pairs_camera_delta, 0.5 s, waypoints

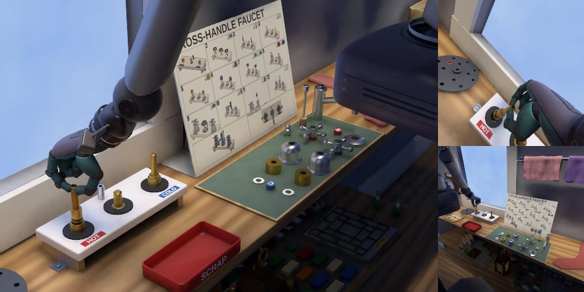R -250 82 1138, -8 86 50, -92 -25 30, 2, tips 18 34 106, 18 56 108, 7 45 63, -10 42 56, -22 42 51. Base. Camera 734, 1 -88 -47

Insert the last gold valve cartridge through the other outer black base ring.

position x=+0 y=+12 z=+6 grip=-2 thumb thumb_x=+0 thumb_y=+6 thumb_z=-3 index index_x=+1 index_y=-6 index_z=-3 middle middle_x=+0 middle_y=+0 middle_z=+0 ring ring_x=+0 ring_y=+0 ring_z=+0 little little_x=+1 little_y=-1 little_z=+1 | base forward=+0 left=+0 turn_left=+0.0
